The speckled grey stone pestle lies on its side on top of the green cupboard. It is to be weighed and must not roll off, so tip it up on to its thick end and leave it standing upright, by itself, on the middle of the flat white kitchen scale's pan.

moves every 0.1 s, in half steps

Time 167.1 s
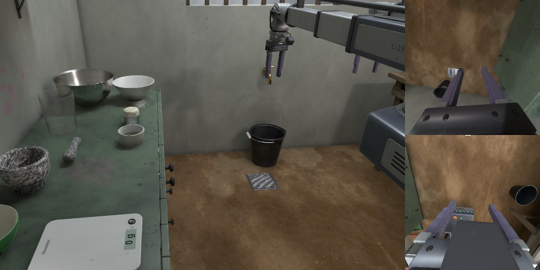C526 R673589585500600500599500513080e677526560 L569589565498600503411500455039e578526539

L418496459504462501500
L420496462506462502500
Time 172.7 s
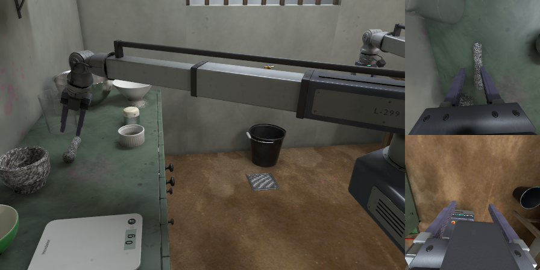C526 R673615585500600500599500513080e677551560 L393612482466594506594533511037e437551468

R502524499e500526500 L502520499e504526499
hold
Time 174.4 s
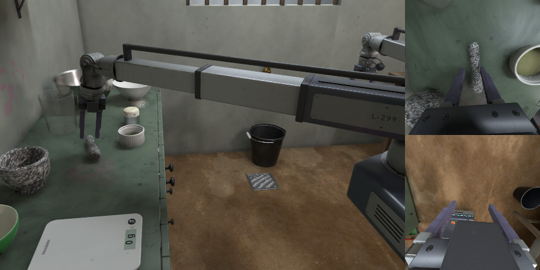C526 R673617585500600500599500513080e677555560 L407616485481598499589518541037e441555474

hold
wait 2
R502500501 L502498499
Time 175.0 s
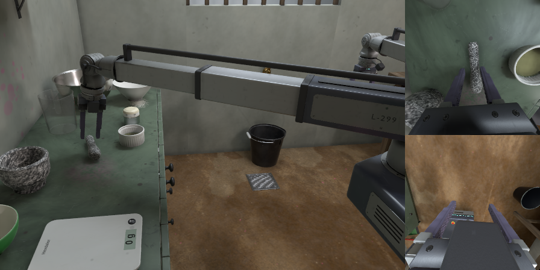C526 R673618585500600500599500513080e677555560 L407617485481598499589518541037e441555474

R501540498e500540500 L502538501e499540502
R501544498e501546498 L502542501e499546502
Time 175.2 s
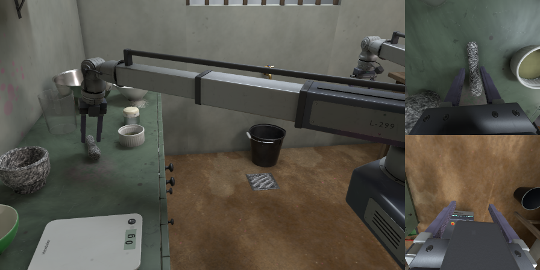C526 R673622585500600500599500513080e677560560 L407621485481598499589518541037e441560474

R502538499e500540500 L502538501e499540502
R502524501e500526500 L502522499e499526502
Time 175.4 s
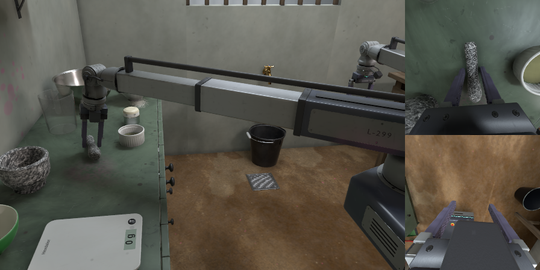C526 R673627585500600500599500513080e677564560 L407626485481598499589518541037e441564475

hold
hold
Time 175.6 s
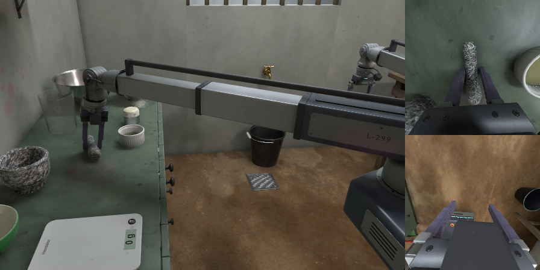C526 R673628585500600500599500513080e677565560 L407627485481598499589518541036e441565475

hold
L501496498498500499464
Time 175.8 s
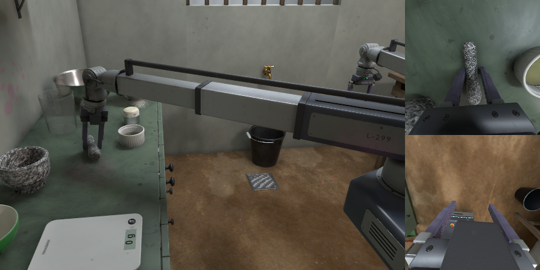C526 R673628585500600500599500513080e677565560 L407627485481598499589518541036e441565474

hold
hold
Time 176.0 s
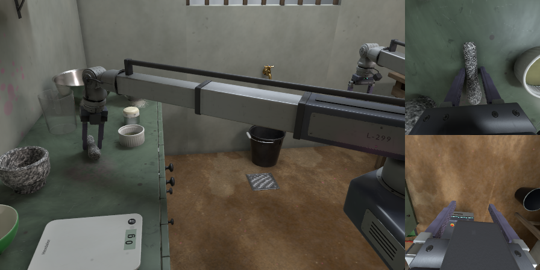C526 R673628585500600500599500513080e677565560 L407627485481598499590517541036e441565475

L501496498499500502500
hold
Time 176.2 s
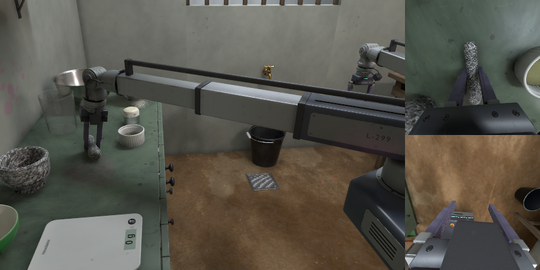C526 R673628585500600500599500513080e677565560 L407627485481598499589518541027e441565475

hold
L502496499
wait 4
R502496499 L502494499
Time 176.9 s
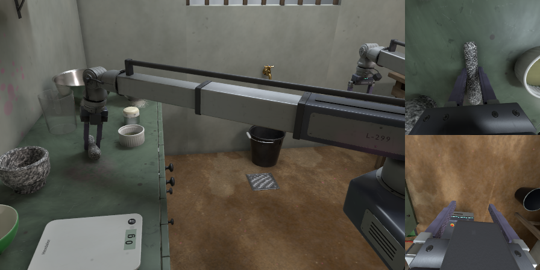C526 R673628585500600500599500513080e677565560 L407627485481598499589518541026e441565475

R502488499e501490498 L502486499e500490500
R502472499e501474498 L502470501e500474500
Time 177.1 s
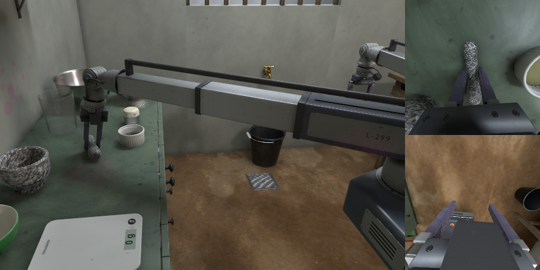C526 R673627585500600500599500513080e677565560 L407627485481598499589518541026e441565475

R502460499e500462500 L502458501e498462499
R502460499e500462500 L502456499e500462500
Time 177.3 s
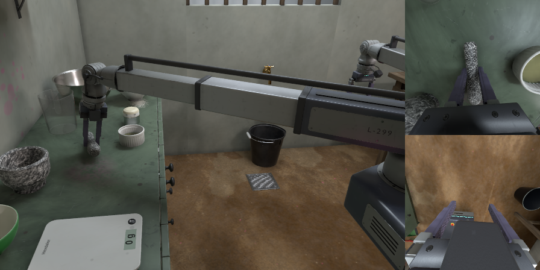C526 R673624585500600500599500513080e677561560 L407623485481598499589518541026e441561475

R502472499e500476500 L502468499e500476500
Re500490500 Le500490500
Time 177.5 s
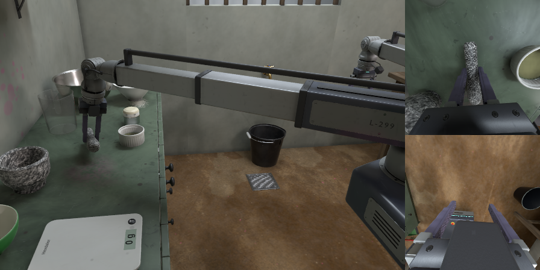C526 R673620585500600500599500513080e677558560 L407620485481598499589518541026e441558475

hold
hold
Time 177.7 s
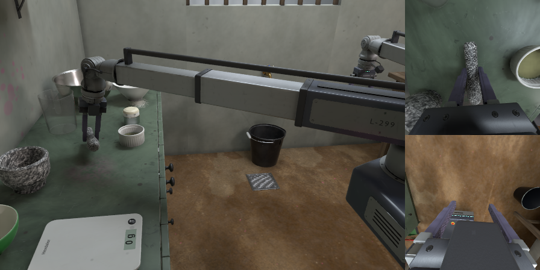C526 R673620585500600500599500513080e677558560 L407619485481598499589518541026e441558475

L509496484508500500500
L514494467517502499500
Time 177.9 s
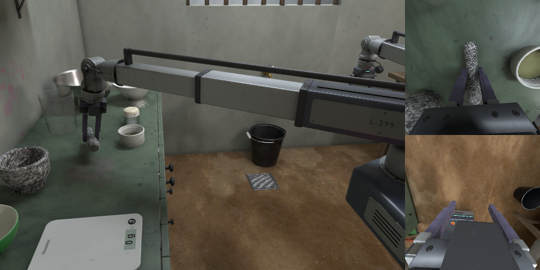C526 R673620585500600500599500513080e677558560 L407620485481598501589517541026e442558473

R502498499 L519490443527502500500
L522484432535502502500
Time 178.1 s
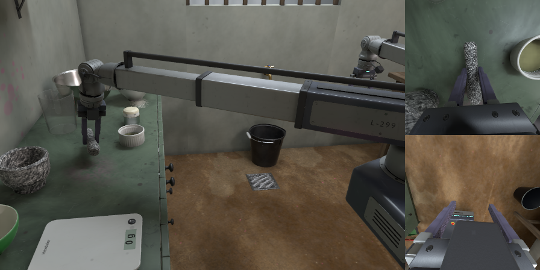C526 R673620585500600500599500513080e677558560 L408619479481598510590513542026e444558463

L525478424538502505500
L525470424538500507500
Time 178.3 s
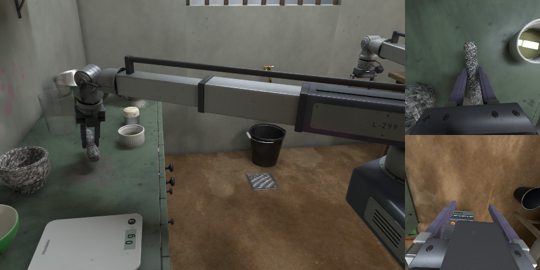C526 R673620585500600500599500513080e677558560 L411618472480595524590509543026e447558448

L523464423537498509500
L523458423536496511500
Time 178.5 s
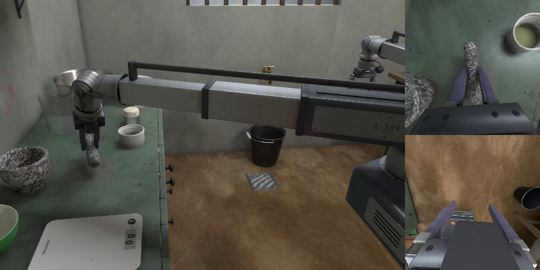C526 R673620585500600500599500513080e677558560 L413615464477590536590505544026e452558434

L521454423535494515500
L520448425535492517500
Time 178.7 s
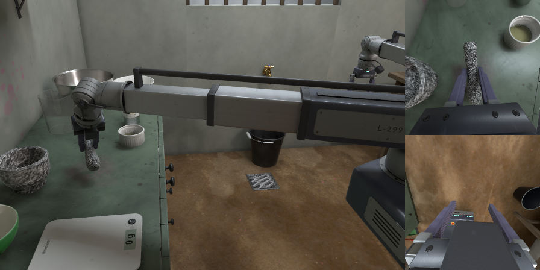C526 R673620585500600500599500513080e677558560 L415610456472583547588504547026e458558421

L520444425534490518500
L518440424532490520500
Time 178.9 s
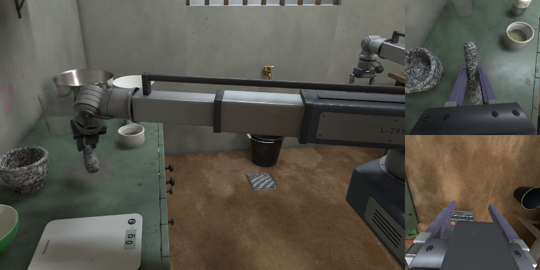C526 R673620585500600500599500513080e677558560 L417605448465575556587503550026e464558410

L519438422531488522500
L519434422529486523500
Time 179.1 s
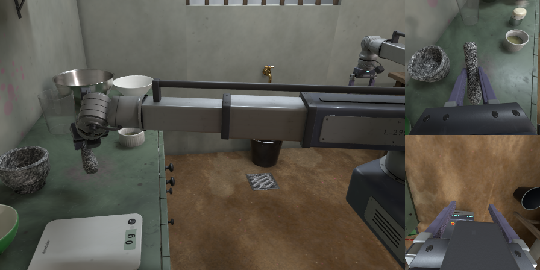C526 R673620585500600500599500513080e677558560 L419599440457565562584504554026e471558399

L519432422529484523500
L518430424527484522500
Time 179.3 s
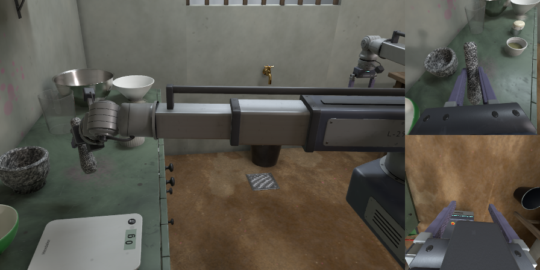C526 R673620585500600500599500513080e677558560 L420592432448555566580505559026e478558390

L517430422526482524500
L517428420524480526500
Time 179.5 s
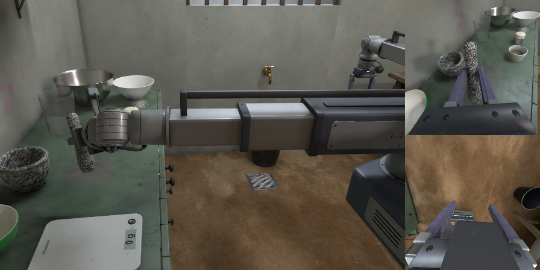C526 R673620585500600500599500513080e677558560 L422585423440544567576506565026e485558383

L519426420524480526500
L519426420524480524500
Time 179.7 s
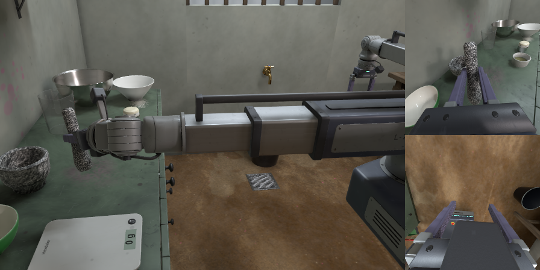C526 R673620585500600500599500513080e677558560 L424578415432532565571507570026e492558377

L519426416522478523500
L519428414522476525500
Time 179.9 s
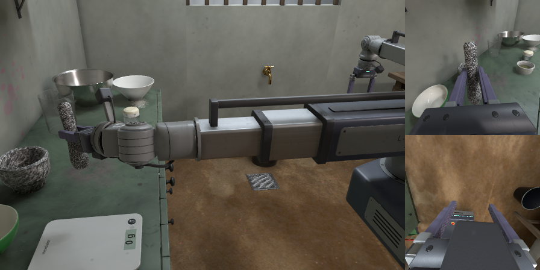C526 R673620585500600500599500513080e677558560 L426571406425521562564507576026e498558371

L519428414520474525500
L521430414520474523500
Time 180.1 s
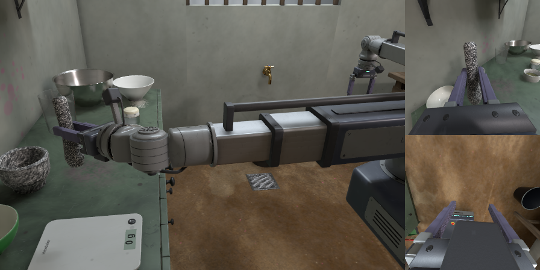C526 R673620585500600500599500513080e677558560 L427564397418510556557506582026e504558367

L522432411521474521500
L522438413521474521500
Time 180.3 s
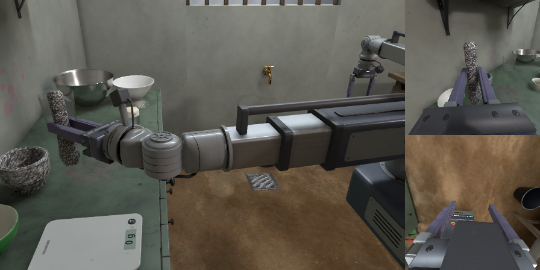C526 R673620585500600500599500513080e677558560 L430558388412500548548504587026e509558364

L517450430516478517500
L512466453511486512500
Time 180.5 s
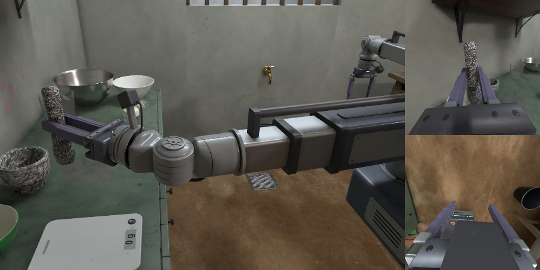C526 R673620585500600500599500513080e677558560 L431553380409492541541501591026e513558361

L507482477505492506500
hold
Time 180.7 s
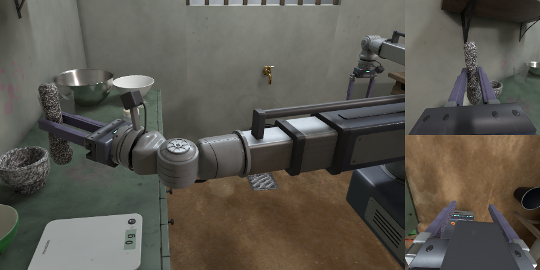C526 R673620585500600500599500513080e677558560 L432551377408489537538500593026e514558361

hold
hold
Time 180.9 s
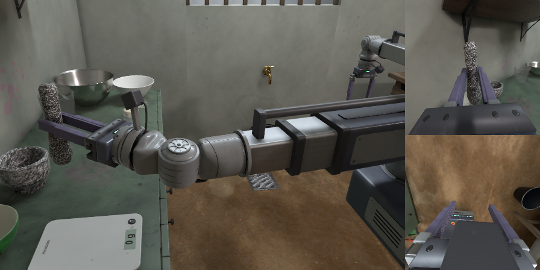C526 R673620585500600500599500513080e677558560 L432551377408489537537500593026e514558361

hold
L502496501502500501500
R502504501 L502498501
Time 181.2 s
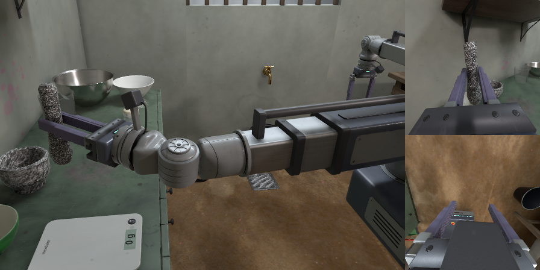C526 R673620585500600500599500513080e677558560 L432551377408489537537500593026e514558361

R502510501e500512500 L502506501e500512500
R502522501e500522500 L502518501e499522498
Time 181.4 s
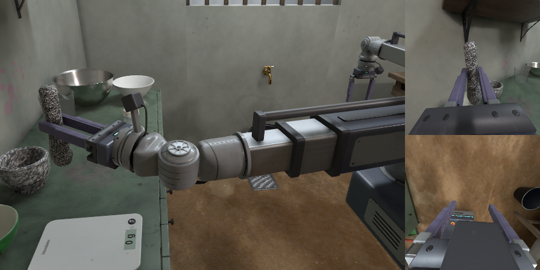C526 R673622585500600500599500513080e677559560 L432552377408488537537499593026e514559361

R502534501e500534500 L502530501e501534498
R502544501e500542500 L502540501e501542498
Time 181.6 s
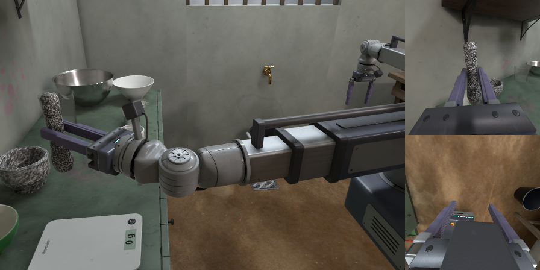C526 R673626585500600500599500513080e677562560 L432556377408488537537499593026e514562361

R502554501e500546500 L502550501e501546498
R502558501e500546500 L502554501e501546498
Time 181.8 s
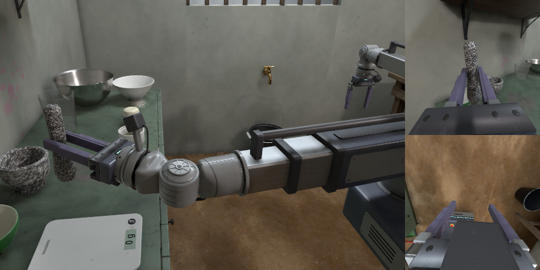C526 R673631585500600500599500513080e677567560 L432562377408489537537500593026e514567361

R500558500e500546500 L502552501e501546498
R500556500e500546500 L502548501e501546498
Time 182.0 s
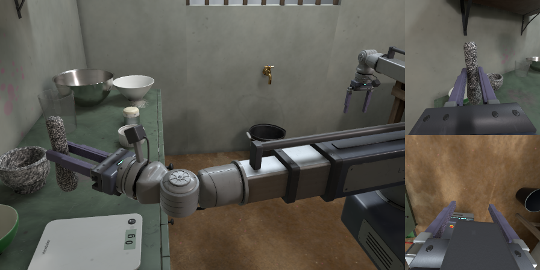C526 R673636585500600500599500513080e677572560 L432567377408490537537499593026e514572361

R502560501e500546500 L502548501e501546498
R502558501e500546500 L502548501e501546498
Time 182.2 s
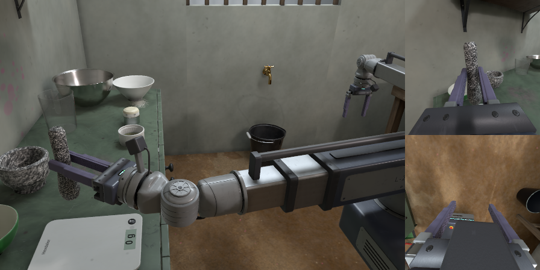C526 R673641585500600500599500513080e677577560 L432572377408490537537499593026e514577361

R502558501e500546500 L502546501e501546498
R500558500e500546500 L502546501e501546498
